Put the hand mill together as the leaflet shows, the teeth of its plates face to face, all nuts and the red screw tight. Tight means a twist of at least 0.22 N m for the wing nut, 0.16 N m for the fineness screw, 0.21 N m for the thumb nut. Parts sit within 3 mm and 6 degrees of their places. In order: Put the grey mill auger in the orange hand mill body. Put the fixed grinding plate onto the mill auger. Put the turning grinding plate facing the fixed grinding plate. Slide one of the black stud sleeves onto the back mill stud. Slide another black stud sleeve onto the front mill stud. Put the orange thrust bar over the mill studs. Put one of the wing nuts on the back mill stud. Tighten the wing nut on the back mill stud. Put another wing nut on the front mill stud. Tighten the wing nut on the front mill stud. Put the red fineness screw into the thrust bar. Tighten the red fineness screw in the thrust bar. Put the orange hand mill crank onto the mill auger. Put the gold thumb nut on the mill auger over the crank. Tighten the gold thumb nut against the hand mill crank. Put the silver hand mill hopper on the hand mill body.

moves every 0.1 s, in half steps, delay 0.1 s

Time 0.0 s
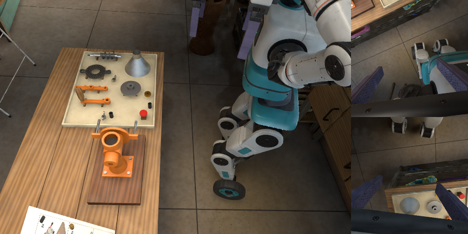C553 R532637467500600500475500403128e559590534 L560606401500600500524500597128e590564336

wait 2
L499498497502498501500
L496498494504498501500
L490496491506496502500e507508490
L487494487508494502500e513512487
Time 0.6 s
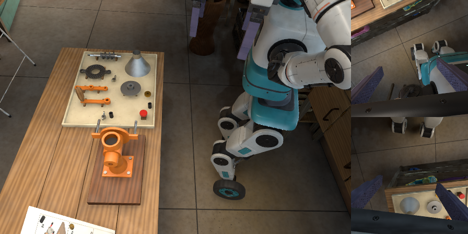C553 R532637467500600500475500403128e559590534 L560606400499600502523498597128e590564335

L484492484510492503500e512518483
L481492479512490502500e513522479
L478490476516490503500e514526475
L477490474518488504500e515532473
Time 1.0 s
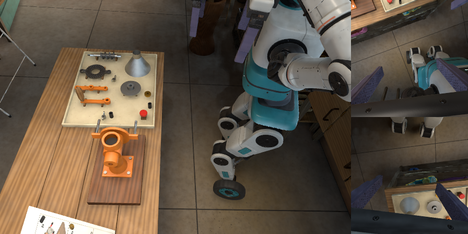C553 R532637467500600500475500403128e559590534 L556604396497599511517490598128e592568332

L474492469518488504500e513538473
L472494464520488502500e512542470
L470496463520488502500e510546470
L469502460523488501500e505550470
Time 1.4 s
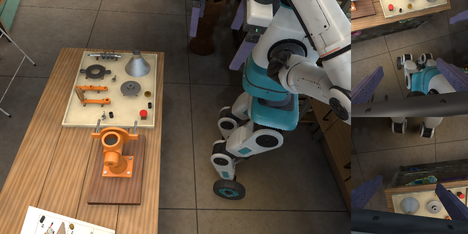C553 R532637467500600500475500403128e559590534 L550602389494596526508475596128e595577325

L467506460523490501500e503554472
L464510461523492501500e496556473
L462514462523492499500e491558476
L460520466522494497500e484560478
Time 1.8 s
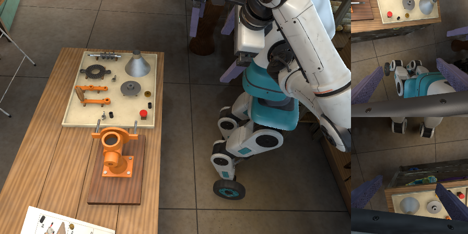C553 R532637467500600500475500403128e559590534 L542604381491590543501457590128e595589318

L459526472522496497500e476560482
L456532480520498496500e471560486
L454536487518502495500e465556491
L453540497514504494500e455550496
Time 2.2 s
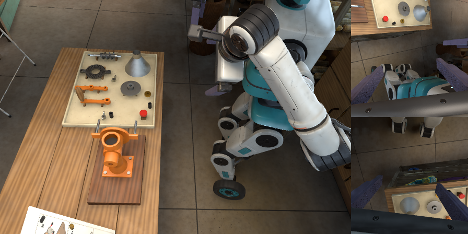C553 R532637467500600500475500403128e559590534 L533610375493581558498442581128e590603314

L452542506513506494500e448546500
L451542516510508495500e442540504
L450540524506510496500e436532509
L452540531502512494500e432526516
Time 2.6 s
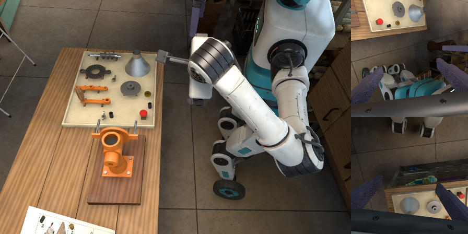C553 R532637467500600500475500403128e559590534 L522619377500575566500434575128e580614314

Re500500500 L455538536497514495500e433516520
L455536540493514496500e434506527
Re501498498 L457532543490514499500e436494528
L461532542487512500500e444484530
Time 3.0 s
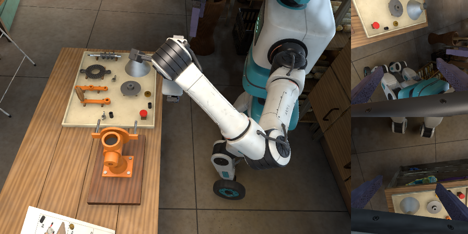C553 R532637467500600500475500403128e559589534 L512627385511577563505436577128e564618319

L463526536483512501500e448480531
L466524533480512502500e452470533
L467520529478510503500e458464533
L468514521477508507500e464458533
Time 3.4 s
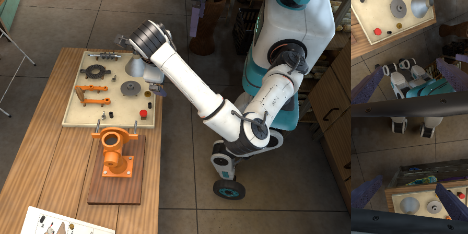C553 R532637467500600500475500403128e559589534 L504633393516585551514447584128e552613326

L470510515477506507500e471458531
L472508508475504507500e475454532
L472504502474504508500e482454530
L472498495476502509500e487456527
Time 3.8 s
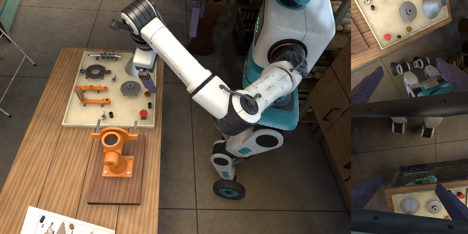C553 R532637467500600500475500403128e559589534 L498635396514593533520465591128e545603333

L473496491476500509500e492456525
L476492488478500510500e495458523
L478490484478500510500e500462521
L480488483480498508500e500466519
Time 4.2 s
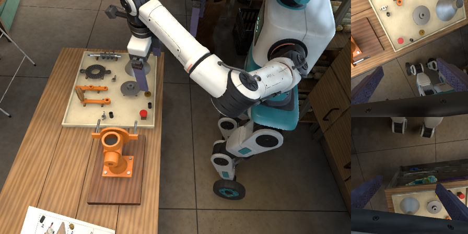C553 R532637467500600500475500403128e559589534 L492633394507598516522482596128e543594339

L484488484483498507500e503470516
L486488485486498506500e504474514
L488488486487498506500e505478512
L491490489492498506500e504484508
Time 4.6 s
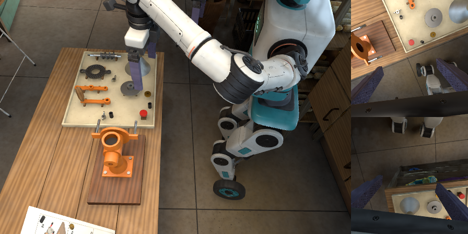C553 R532637467500600500475500403128e559589534 L488631391502600504521496598128e543587343

L494494492495498503500e503490505
hold
hold
L500500500
B500500502
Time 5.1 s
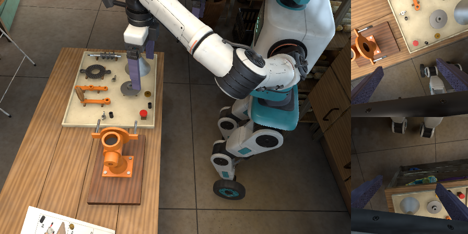C553 R532637467500600500475500403128e559589534 L487630389500600500521500598128e544584344

B500500509
B500500518
B500500528
R501500498 L501500496 B500500536
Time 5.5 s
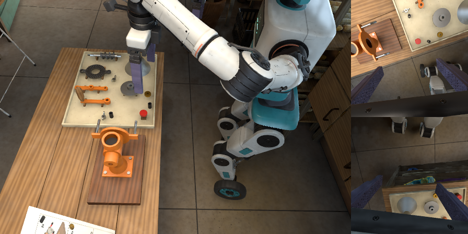C553 R531637463500600500479500402128e557589532 L489630384500600500517500599128e546584342

B500500544
B500500552
B500500559
R501500498 B500500564
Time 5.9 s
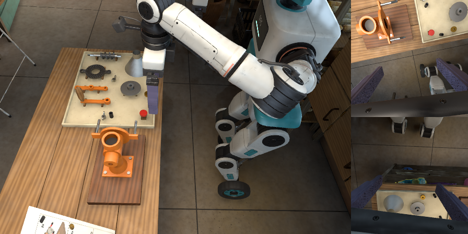C553 R530637450500600500494500400128e546589523 L500630365500600501502499600128e561585333

L501500498 B500500569
B500500573
B500500577
L502500501498500499500 B500500579
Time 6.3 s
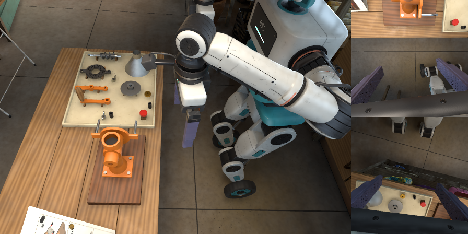C553 R531637429500600500515500401128e531589505 L520630340500600501481499598128e586585322

B500500580
R500500500 L500500500 B500500580
B500500579
B500500577
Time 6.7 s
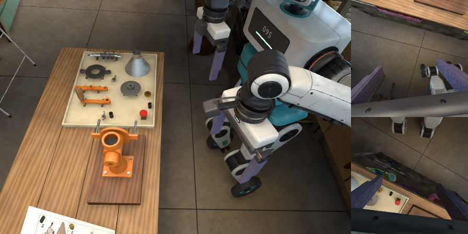C553 R537637407500600500539500408128e519589481 L549630318500600500457500590128e617584317

B500500574
B500500570
B500500564
B500500558
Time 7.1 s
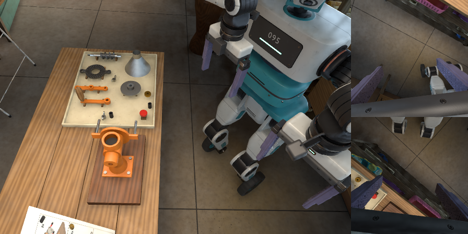C553 R548637389500600500558500419128e514589456 L579630305500600500438500579128e646585319

B500500552
B500500545
L497500501 B500500537
B500500528
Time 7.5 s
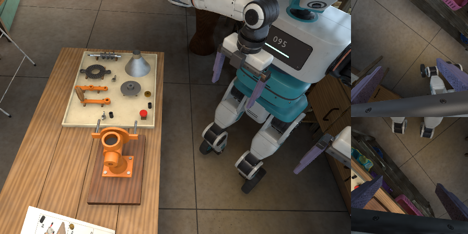C553 R557637379500600500570500429128e514589438 L601630300500600500427500568128e666585325

R497500501 B500500519
B500500510
L498500499 B503500503
B511500500
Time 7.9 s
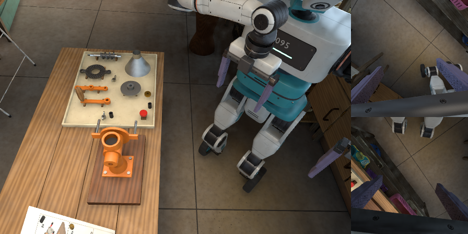C553 R561637376500600500574500432128e514589432 L608630299500600500424500565128e674584328

B524500499
L497502497 B536500500
B546500501
B554500501
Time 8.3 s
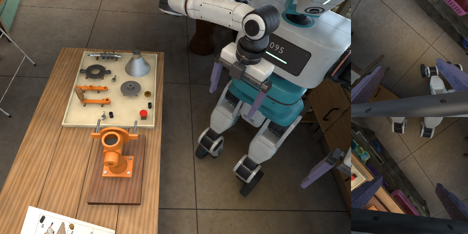C553 R553637367500600500574500432128e508589425 L599629291500600500424500565128e667584321

B560500501
B563500501
B563500501
B560500501
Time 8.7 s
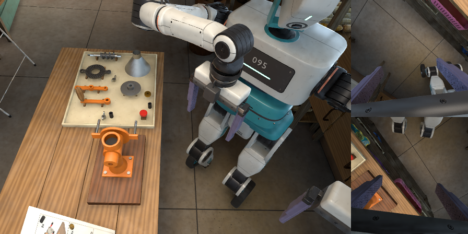C553 R534637347500600500574500432128e490589406 L582630271500600500424500564128e650584302

B555500501
B548500500
B539500500
B528500500
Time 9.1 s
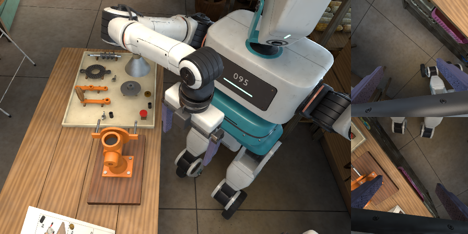C553 R519637329500600500574500433128e474589387 L566630253500600500423500564128e633584284

B516500500
B505500499
B499500492
B498500481
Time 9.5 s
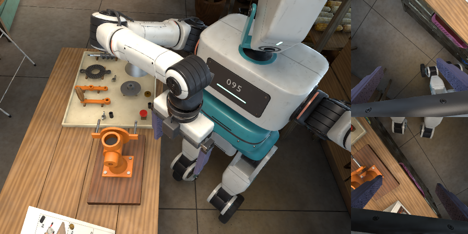C553 R515637325500600500574500432128e468589381 L562630249500600500424500565128e628584278

R497500501 L497500501 B500500469
B501500459
B501500450
L497500501 B500500441
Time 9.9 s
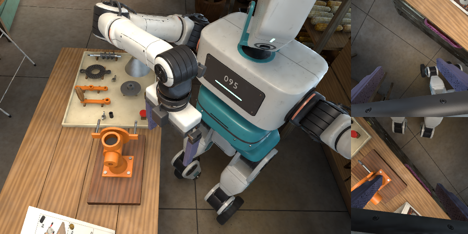C553 R508637332500600500566500425128e468589391 L547630252500600500431500572128e618584274

R499500502 B500500434
B500500429
B501500426
B500500423
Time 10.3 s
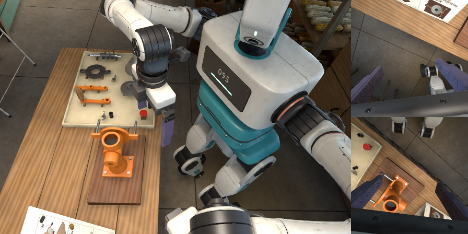C553 R496637348500600500549500413128e469590413 L517630261501600500447500585128e592584268

B500500423
B500500424
B500500427
B500500432
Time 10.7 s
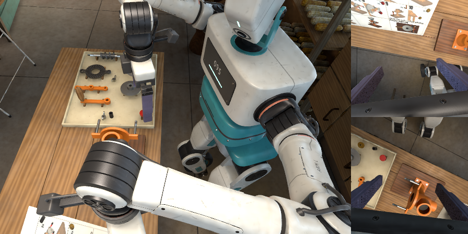C553 R487637368500600500528500404128e476590438 L488630279501600500469500595128e562584268

B500500438
B500500446
B500500455
L501500498 B500500465
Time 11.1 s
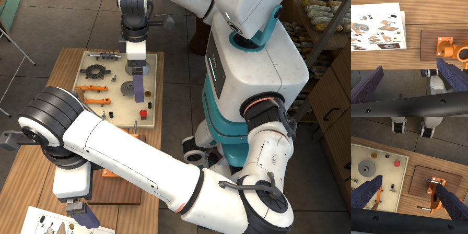C553 R484637385500600500510500400128e486590456 L468630297501600500486500599128e538584273

B500500475
R501498498 B500500486
L501500496
R501500498
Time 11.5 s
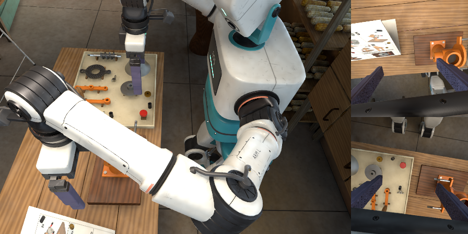C553 R484637391500600500503500400128e491589463 L462630304500600500493500600128e528584277

hold
hold
hold
R493510521505500504491e506490513
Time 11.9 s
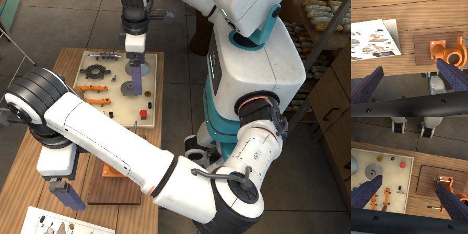C553 R484637391500600500503500400128e491589463 L462630304500600500493500600128e528584277

R483524545512498508471e514478528
R475536572514498509500e519474546
R469546591516498509460e517490558
R464552600516498509477e511510563
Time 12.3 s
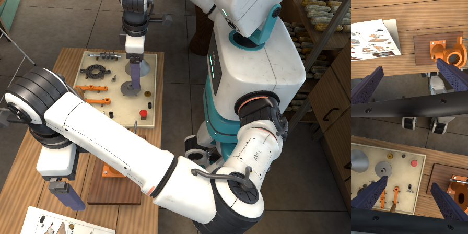C553 R479643403494599509504509400094e494586469 L462629304500600500493500600128e528584277

R462554603516496509481e511522564
R462554605516498509500
R462554605516498509486
R462554603517498507500
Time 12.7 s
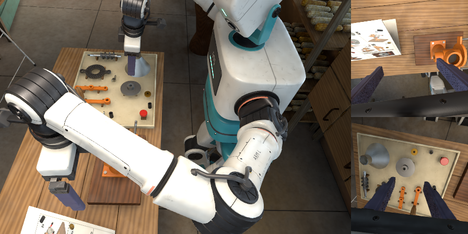C553 R471655426487597520505521402058e497590484 L462630304500600500493500600128e528584277

R464554604517498507486
R464556604516498509500e523526554
R462556603516498509483e526522550
R462556603516498509500
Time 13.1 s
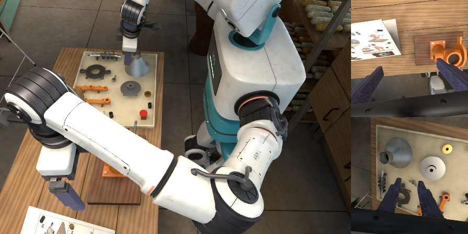C553 R463668449481593531505532405029e501597497 L462629304500600500493500600128e528584277

R463558602516498509497
R462560599518498510500
R461562595518498510500
R467558577514498509500
